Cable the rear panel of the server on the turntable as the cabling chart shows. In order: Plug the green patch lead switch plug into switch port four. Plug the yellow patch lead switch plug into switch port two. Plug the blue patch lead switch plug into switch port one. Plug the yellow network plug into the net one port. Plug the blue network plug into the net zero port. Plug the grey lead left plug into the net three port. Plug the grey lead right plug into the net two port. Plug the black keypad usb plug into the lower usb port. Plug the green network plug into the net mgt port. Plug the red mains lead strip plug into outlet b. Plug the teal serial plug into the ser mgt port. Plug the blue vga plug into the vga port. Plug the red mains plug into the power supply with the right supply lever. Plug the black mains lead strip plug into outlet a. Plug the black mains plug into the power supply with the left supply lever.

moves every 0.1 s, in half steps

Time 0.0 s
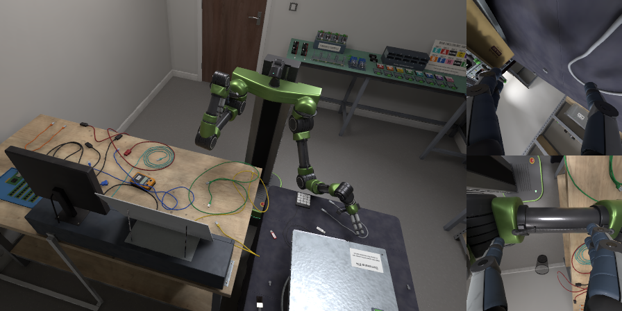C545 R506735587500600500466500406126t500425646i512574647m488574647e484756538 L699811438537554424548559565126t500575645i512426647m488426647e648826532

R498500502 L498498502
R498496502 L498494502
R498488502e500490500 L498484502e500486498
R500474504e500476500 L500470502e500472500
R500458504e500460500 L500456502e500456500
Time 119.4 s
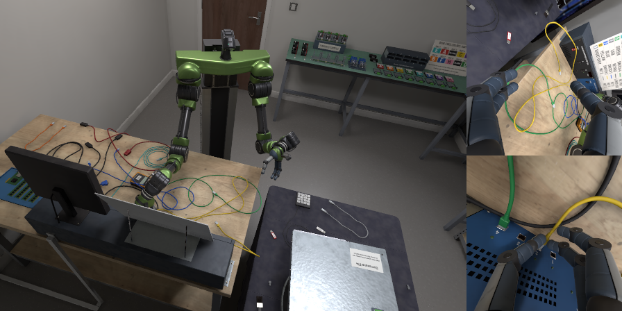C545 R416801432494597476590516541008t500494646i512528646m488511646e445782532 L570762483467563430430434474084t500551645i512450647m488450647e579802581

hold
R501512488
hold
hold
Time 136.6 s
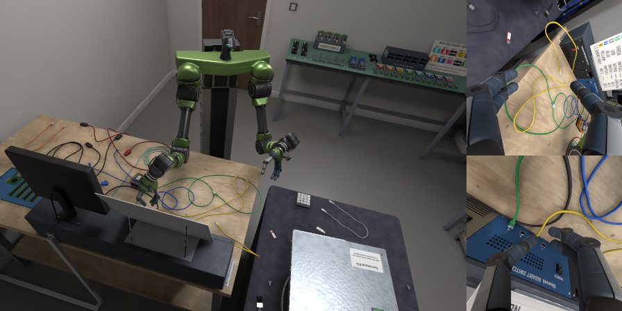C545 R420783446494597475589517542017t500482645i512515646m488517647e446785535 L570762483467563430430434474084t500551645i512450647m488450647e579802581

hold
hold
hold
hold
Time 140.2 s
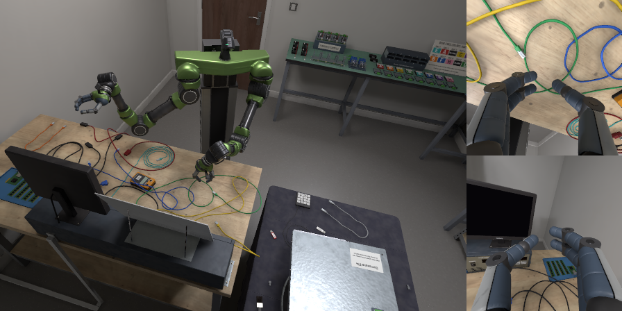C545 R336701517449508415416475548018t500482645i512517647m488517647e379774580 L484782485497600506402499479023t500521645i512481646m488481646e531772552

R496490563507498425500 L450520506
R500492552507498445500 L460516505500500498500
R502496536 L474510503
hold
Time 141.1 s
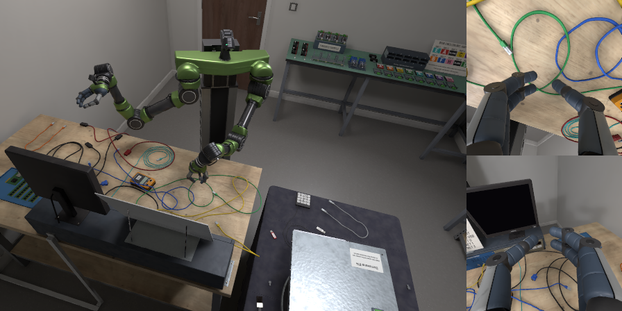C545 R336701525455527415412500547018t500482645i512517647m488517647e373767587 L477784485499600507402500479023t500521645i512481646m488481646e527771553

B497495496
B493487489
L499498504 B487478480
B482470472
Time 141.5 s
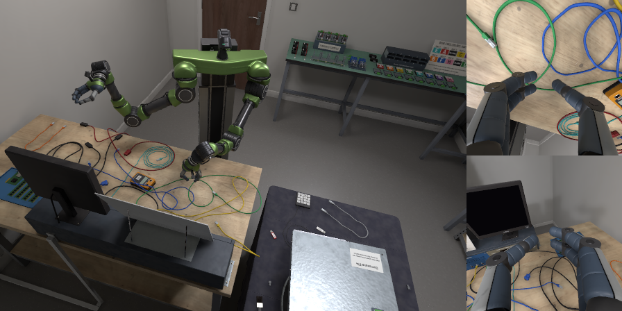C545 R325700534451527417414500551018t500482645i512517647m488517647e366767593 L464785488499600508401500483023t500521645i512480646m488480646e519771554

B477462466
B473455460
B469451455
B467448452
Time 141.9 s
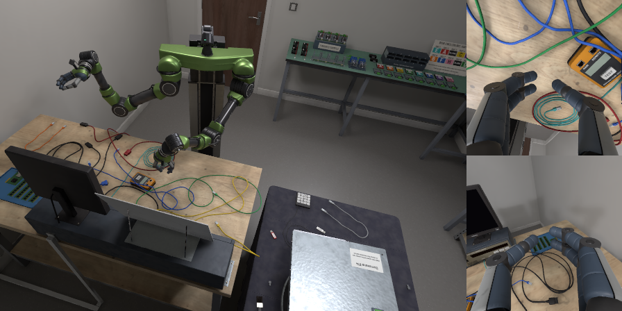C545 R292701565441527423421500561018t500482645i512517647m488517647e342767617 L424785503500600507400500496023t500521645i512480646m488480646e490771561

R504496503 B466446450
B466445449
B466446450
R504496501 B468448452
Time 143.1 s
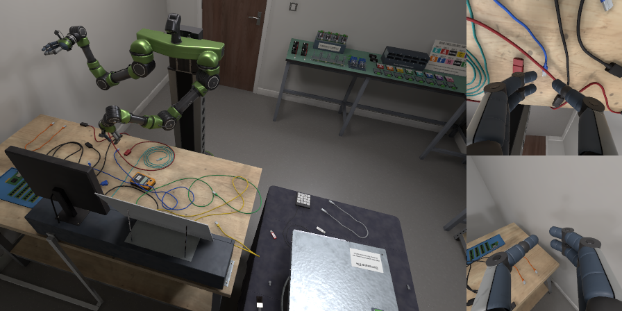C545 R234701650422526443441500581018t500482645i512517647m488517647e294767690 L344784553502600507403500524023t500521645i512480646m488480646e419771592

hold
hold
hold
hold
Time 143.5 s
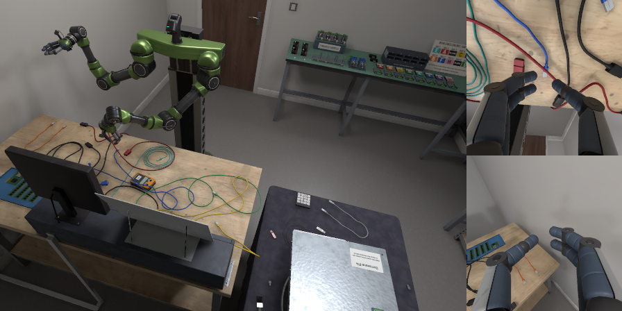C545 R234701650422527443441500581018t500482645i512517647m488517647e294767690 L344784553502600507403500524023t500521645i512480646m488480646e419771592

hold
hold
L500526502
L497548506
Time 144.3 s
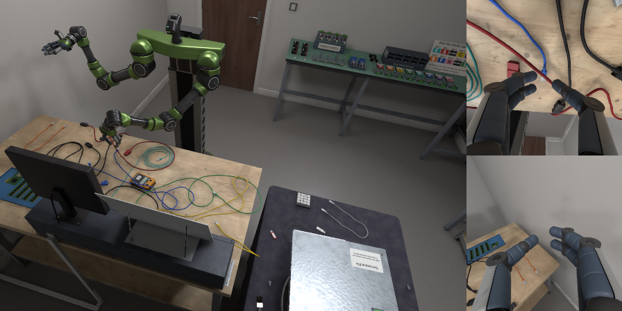C545 R234701650422527443441500581018t500482645i512517647m488517647e294767690 L343791553502600507403500524023t500521645i512480646m488480646e420773593

hold
hold
L495502474498502502500
L487506447
L483516430498504502500
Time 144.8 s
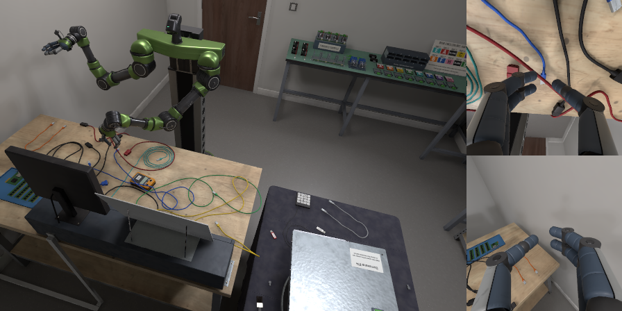C545 R234701650422526443441500581018t500482645i512517647m488517647e294767690 L342792551502600507403500524023t500521645i512480646m488480646e419771592

L483526432
R502498502 L490542453
L495554476
L501556496
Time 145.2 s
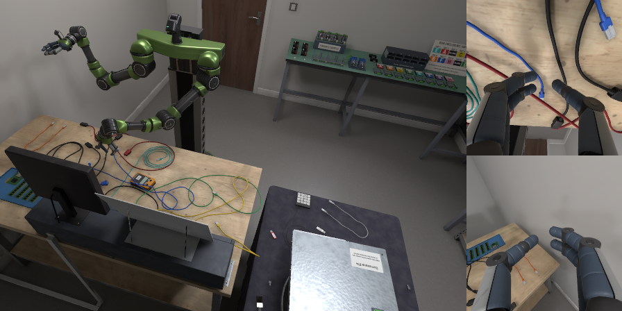C545 R234701650422527443441500581018t500482645i512517647m488517647e294767690 L339798541501600507403500526023t500521645i512480646m488480646e419766588

L505548509
L509530521
L510516531
L513506537
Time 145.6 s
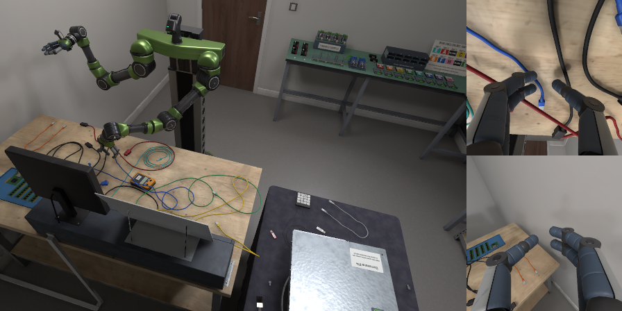C545 R234701650422527443441500581018t500482645i512517647m488517647e294767690 L340804543501600506403499526023t500521645i512480646m488480646e420770590

L513500541
L513498543
L513498543
L513498541
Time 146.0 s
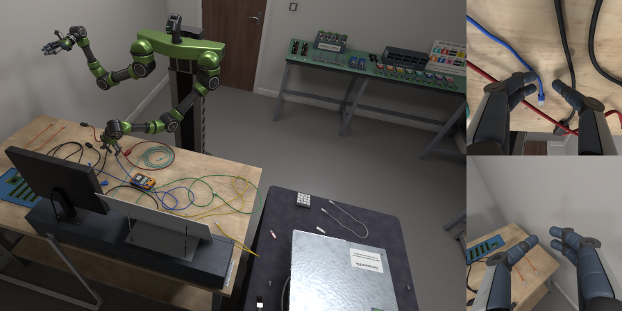C545 R234701650422526443441500581018t500482645i512517647m488517647e294767690 L341804549501600506403499526023t500521645i512480646m488480646e422776594

L513500539
L510498529
L506500519
hold
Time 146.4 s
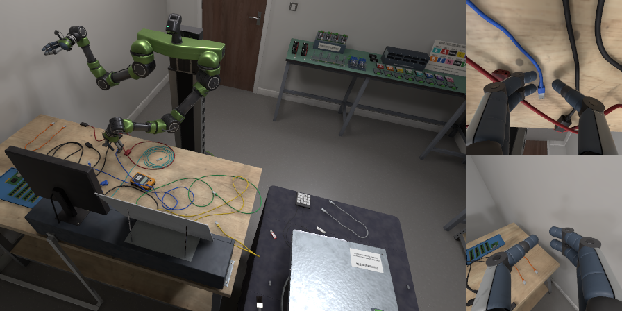C545 R234701650422526443441500581018t500482645i512517647m488517647e294767690 L343804554501600506403499526023t500521645i512480646m488480646e423779597

hold
hold
hold
L507498507496496500500
L510498515494492501500
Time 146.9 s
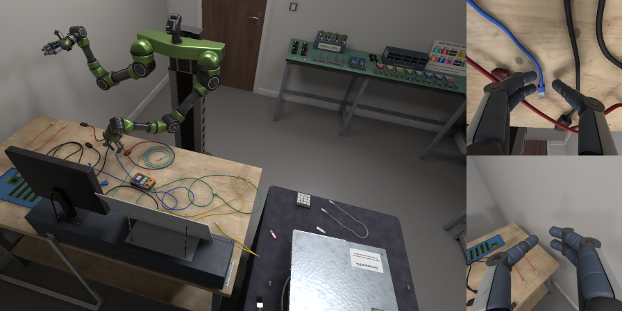C545 R234701650422527443441500581018t500482645i512517647m488517647e294767690 L343804555501600506403500526023t500521645i512480646m488480646e423780597

L513498523490490501500
L515498524490490501500
L512504519492492501500
L507512511
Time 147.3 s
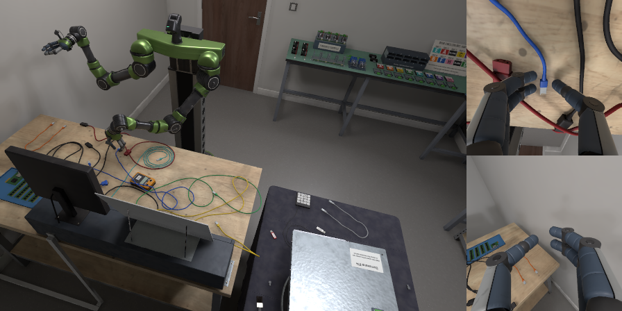C545 R234701650422526443441500581018t500482645i512517647m488517647e294767690 L345804558500600501402500521023t500521645i512480646m488480646e425784601

L505514505
L502512502
L502508502
hold
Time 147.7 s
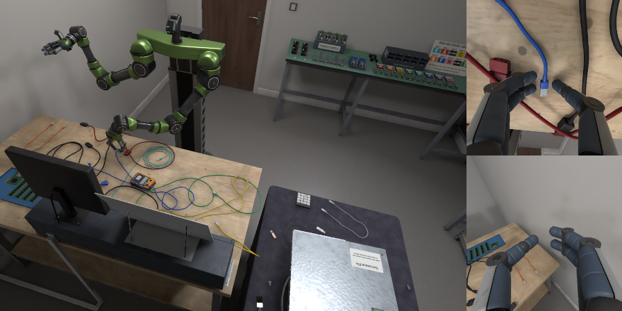C545 R234701650422527443441500581018t500482645i512517647m488517647e294767689 L345806558500600500402500520023t500521645i512480646m488480646e426785602

Lm500499501
hold
hold
hold
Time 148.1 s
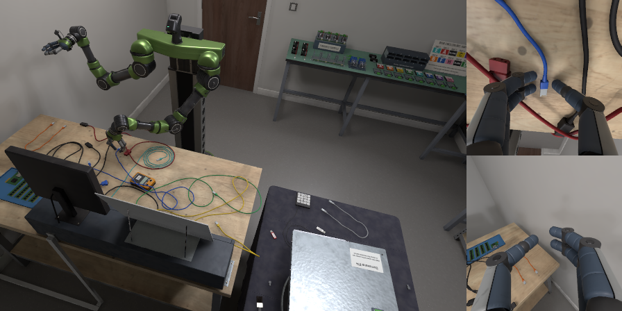C545 R234701650422526443441500581018t500482645i512517647m488517647e294767689 L345807558500600500402500520023t500521645i512480646m488480646e426785602

Lt500496500i500504500m500505500
hold
Lt500496500i500504500
Lt500496500i500504500m500505500
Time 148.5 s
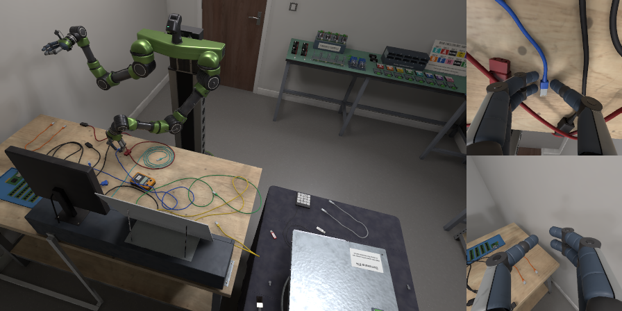C545 R234701650422526443441500581018t500482645i512517647m488517647e294767689 L345807558500600500402500520016t500518645i512484646m488484647e426785602

Lt500496500i500504500m500505500
Lt500496500i500504500m500505500
Lt500501500i500504500m500505500
Lt500496499i500503499m500504499
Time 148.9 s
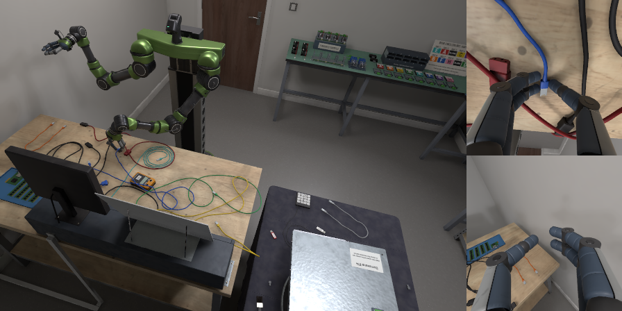C545 R234701650422526443441500581018t500482645i512517647m488517647e294767689 L345806558500600500402500520011t500516646i512487647m488487647e426785602

Lt500487495i500509496m500510496
Lt500480491i500514494m500515493
Lt500479490i500515493m500516493
hold
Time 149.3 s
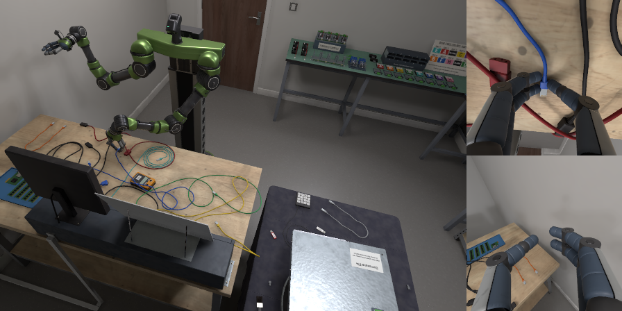C545 R234701650422526443441500581018t500482645i512517647m488517647e294767689 L345807558500600500402500520007t500513644i512488646m488488646e426785602

hold
L495490472
L487476443
L481458412
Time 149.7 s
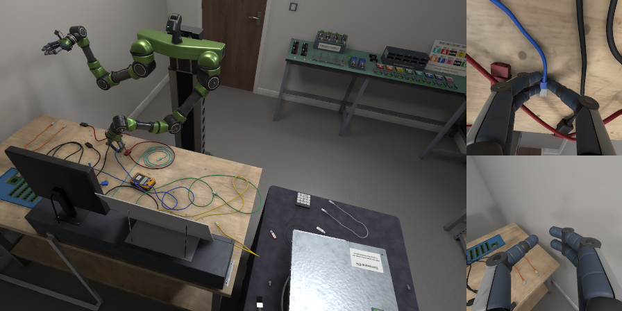C545 R234701650422526443441500581018t500482645i512517647m488517647e294767689 L344806555501600500402500520007t500512644i512488646m488488647e425783600

L481442398498502500500
L496422400484514504500
L515404409468526506500
L543394420450540504500
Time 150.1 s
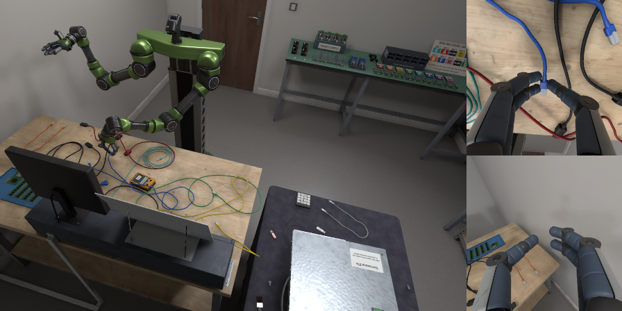C545 R234701650422527443441500581018t500482645i512517647m488517647e294767690 L342795539499600494403501525007t500512644i512488646m488488647e421772590

L565390425436548500500
L587398421426550491500
L600410411423550483500
L609426400422548475500
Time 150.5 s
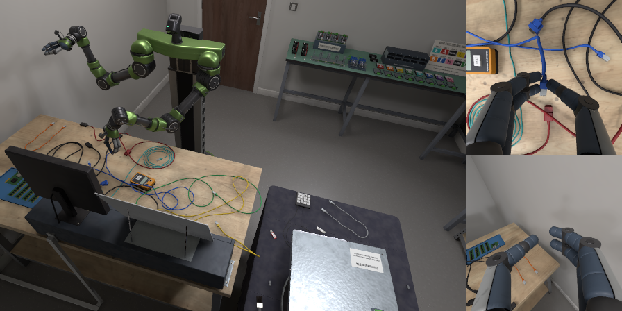C545 R234701650422526443441500581018t500482645i512517647m488517647e294767690 L354779526495591459413516547007t500512644i512488646m488488647e424774589

L616438391423546467500
L619450385429546460500
L622460380432544452500
L624470380439544445500
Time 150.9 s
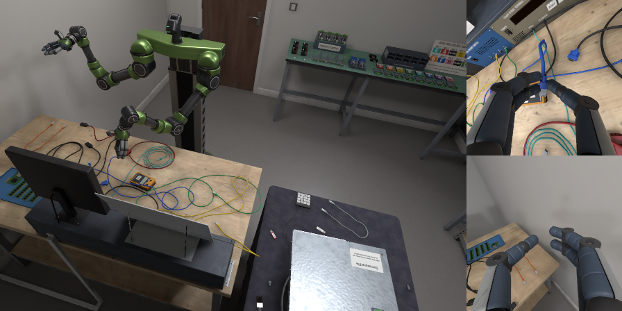C545 R234701650422526443441500581018t500482645i512517647m488517647e294767690 L372770507496569428433551553007t500512644i512488646m488488647e431778587

L628478381444544438500
L633484383449546432500
L635492387457546427500
L640502394466546422500
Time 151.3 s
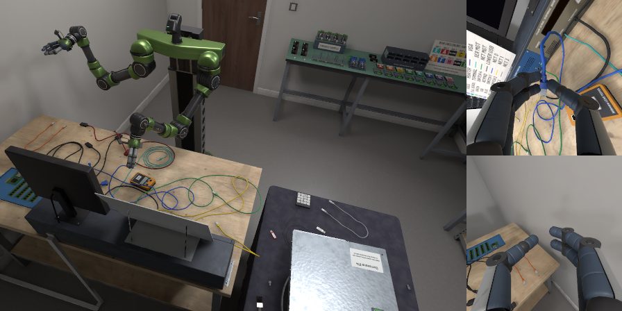C545 R234701650422527443441500581018t500482645i512517647m488517647e294767690 L392767487496547412469583546007t500512644i512488646m488488647e439780583

L645508401474546421500
L650514411484546417500
L657520418492546416500
L663524430500546417500
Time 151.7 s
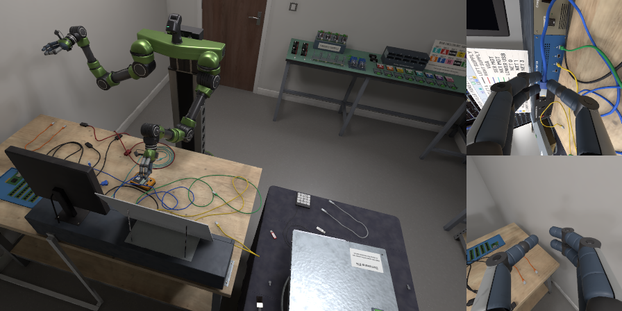C545 R234701650422526443441500581018t500482645i512517647m488517647e294767690 L415768472491539408519591537007t500512644i512488646m488488647e448782579

L670528441508546418500
L674528454515544422500
L677528466521540425500
L679526478526538430500
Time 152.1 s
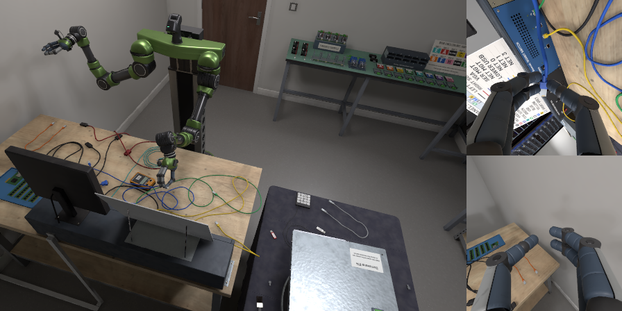C545 R234701650422526443441500581018t500482645i512517647m488517647e294767690 L441773464488549413563571531007t500512644i512488646m488488647e459782574

L680522490528534436500
L682518502533532440500
L681512512535530443500
L680506520536528449500
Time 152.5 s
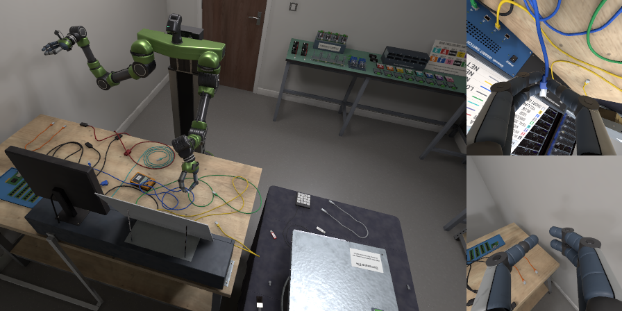C545 R234701650422526443441500581018t500482645i512517647m488517647e294767690 L466776462491563423586544527007t500512644i512488646m488488647e470781571

L679500528539526453500
L678494538539524457500
L675488547539522459500
L672484555541520461500
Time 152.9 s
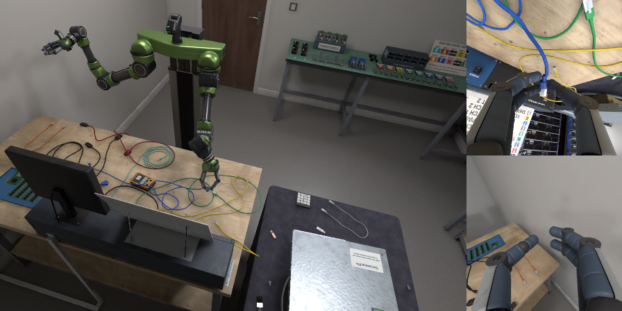C545 R234701650422526443441500581018t500482645i512517647m488517647e294767690 L497777468501581441597513518007t500512644i512487646m488488647e480779568

L669478560542520463500
L656476559540518467500
L640476557535514474500
L606482545524510483500
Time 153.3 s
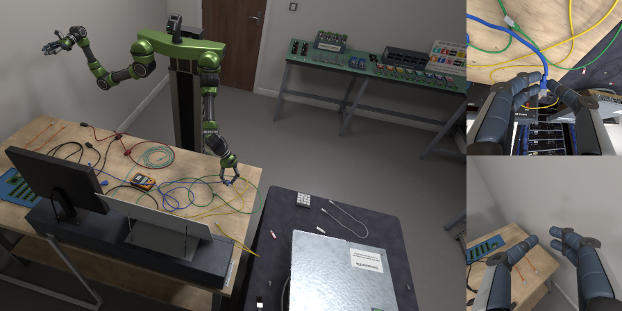C545 R234701650422526443441500581018t500482645i512517647m488517647e294767690 L522774477511591459599492509007t500512644i512487646m488488647e490777567

L570486532
L536492518
L517494510
hold
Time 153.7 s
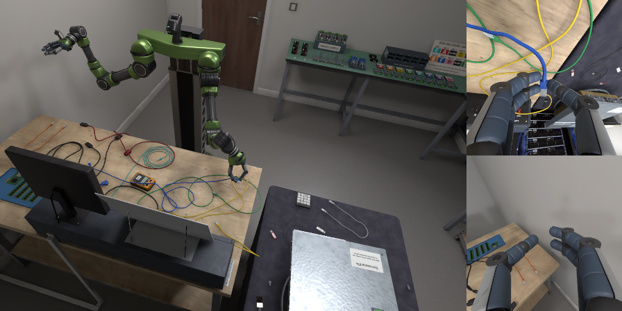C545 R234701650422526443441500581018t500482645i512517647m488517647e294767690 L531772481514592464599487506007t500512644i512487646m488488647e494776567

hold
L502500502
hold
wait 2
B501500496
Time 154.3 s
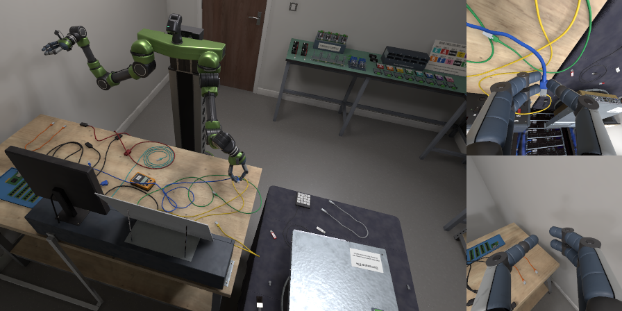C545 R234701650422526443441500581018t500482645i512517647m488517647e294767690 L531772481514592464599487506007t500512644i512487646m488488647e494776567

B505501485
B510502470
B516502456
B520502444
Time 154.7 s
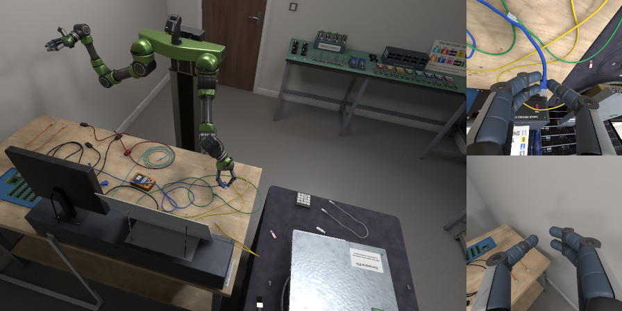C545 R233700662418526449448500585018t500482645i512517647m488517647e296767696 L515772470511592463599488498007t500512644i512487646m488488647e485776559

B523502435
B524502430
B524502429
B523503431
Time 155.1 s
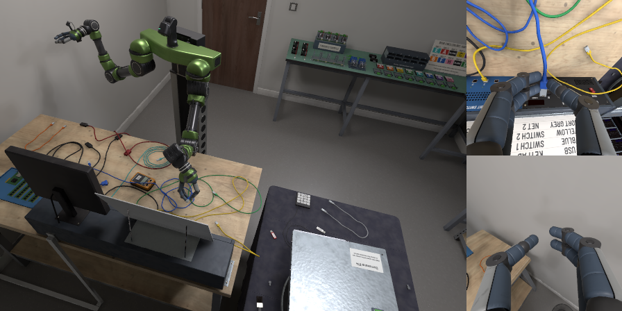C545 R232701696409527469468500595018t500482645i512517647m488517647e301767714 L464772446502592461596487475007t500512644i512487646m488488647e458776541

Lt500483492i500516493m500517492 B521503438
B518502448
B514501461
B508501476
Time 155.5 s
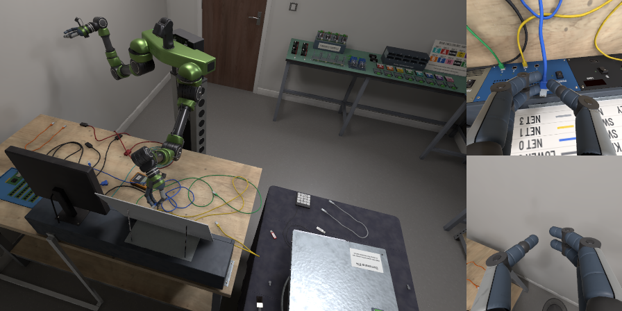C545 R236701717405527483482500598018t500482645i512517647m488517647e308767726 L430772436497592462592487462007t500512644i512487646m488488647e436776530

hold
hold
hold
hold
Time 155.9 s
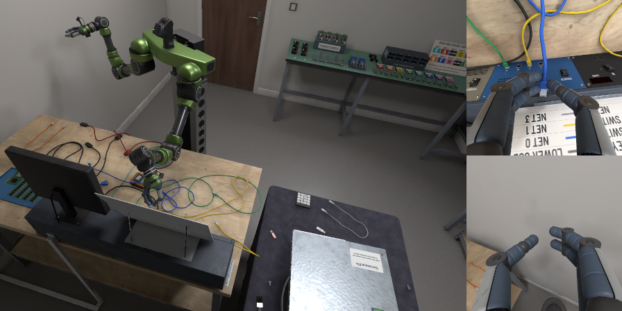C545 R237700719405526483483500598018t500482645i512517647m488517647e308767728 L429772437497592461591487462007t500512644i512487646m488488647e433776530

hold
hold
hold
hold
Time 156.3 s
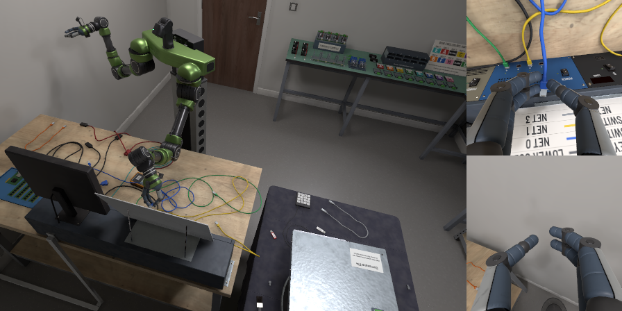C545 R237701718405527483483500598018t500482645i512517647m488517647e308767727 L428772436497592461591487461007t500512644i512487646m488488647e433776530

hold
hold
hold
L512532517502500500500
L522570532504500500500
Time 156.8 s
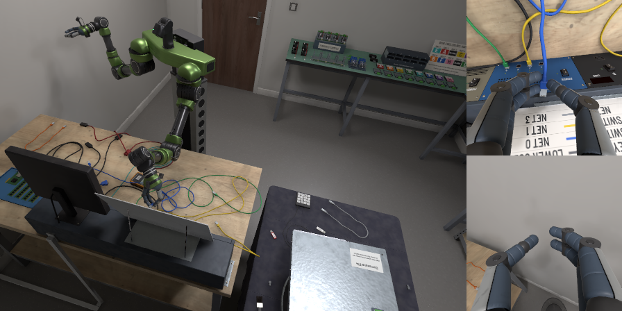C545 R237701718405527483483500598018t500482645i512517647m488517647e308767727 L429773437497592462591487461007t500512644i512487646m488488647e434777530

L523612539502500500500
L516636532498498502500
L505634505
L495616478
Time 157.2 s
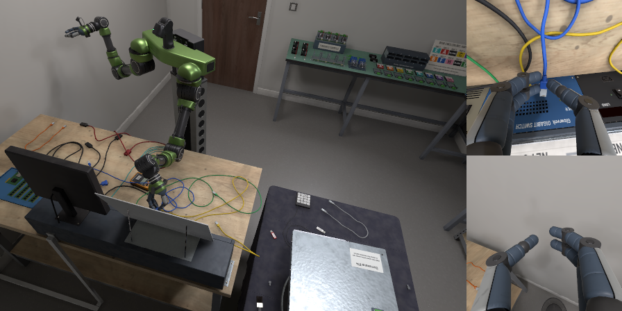C545 R237701719405526483483500598018t500482645i512517647m488517647e308767727 L431791441497592462592488462007t500512644i512487646m488488647e437788540

L491590463
L491568463
L495542474
hold
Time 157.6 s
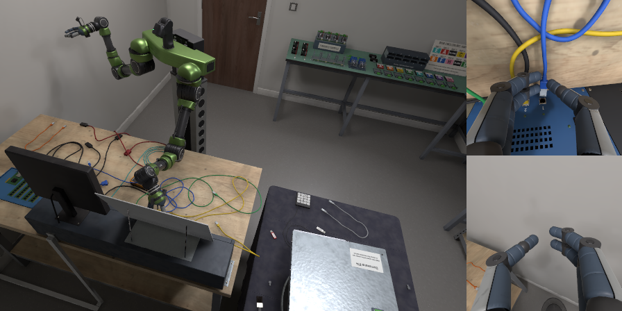C545 R237701718405527483483500598018t500482645i512517647m488517647e308767727 L430804436496592462592488462007t500512644i512487646m488488647e437789540

hold
hold
hold
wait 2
L502500500
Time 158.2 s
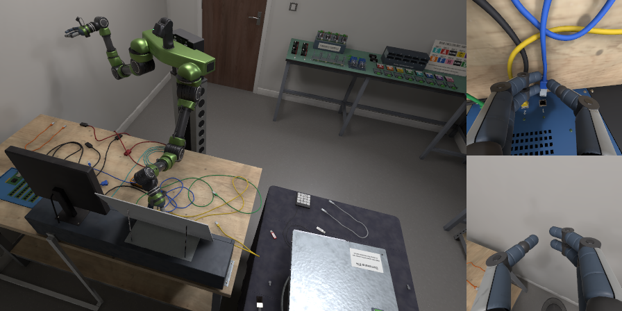C545 R237701718405526483483500598018t500482645i512517647m488517647e308767727 L429805435496592461592488462007t500512644i512487646m488488647e437789540

L501500496503502506500
L501498490505506511500
L500496486508508517500
L502496486508508519500
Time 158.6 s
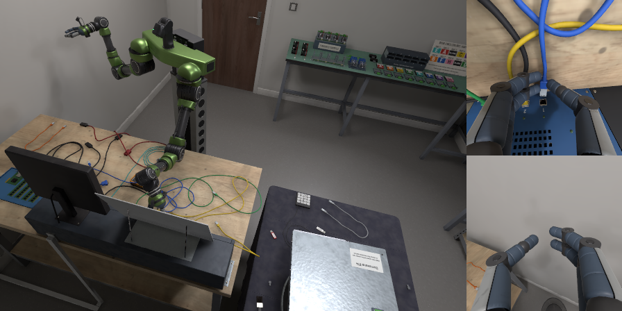C545 R237701718405527483483500598018t500482645i512517647m488517647e308767727 L429805434493593463592491461007t500512644i512487646m488488647e438787538

L500494486510508519500
L500494486510508519500
L500494484510508519500
L500494486508508519500
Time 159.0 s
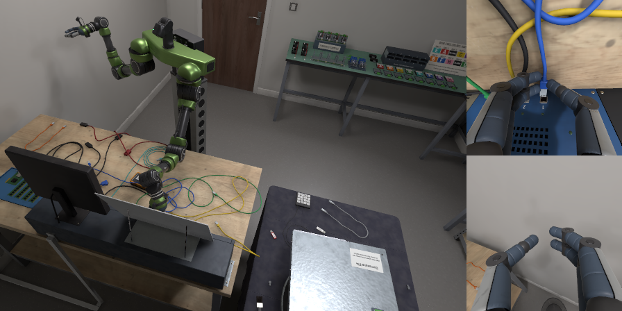C545 R237701718405526483483500598018t500482645i512517647m488517647e308767727 L428804432481593470590504456007t500512644i512487646m488488647e440784535

L501496488508506517500
L501496492
hold
hold
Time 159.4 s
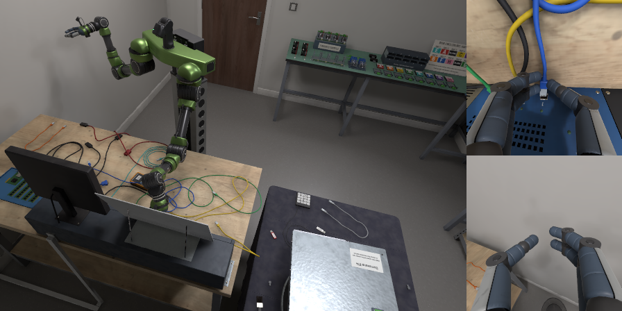C545 R237700718405526483483500598018t500482645i512517647m488517647e308767727 L428804430473593474588512454007t500512644i512487646m488488647e442782532

hold
hold
L502496498500500502500
L500494496
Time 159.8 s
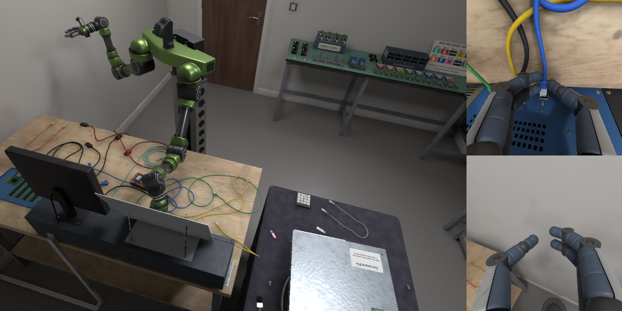C545 R237701718405526483483500598018t500482645i512517647m488517647e308767727 L428803430473593474588513454007t500512644i512487646m488488647e442781532

L499494494
L499498494
L499500494
L499502494
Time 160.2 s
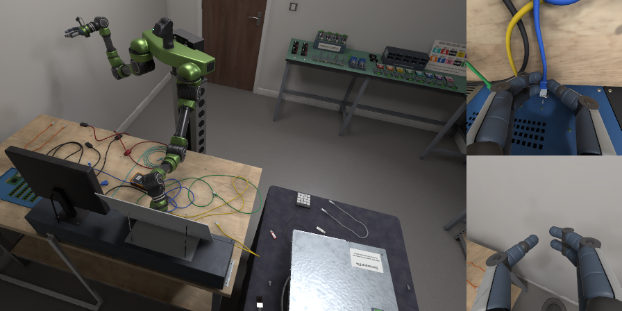C545 R237701718405526483483500598018t500482645i512517647m488517647e308767727 L427803429472592474588513454007t500512644i512487646m488488647e442780531

hold
hold
hold
L502500500
L504502500502496502500
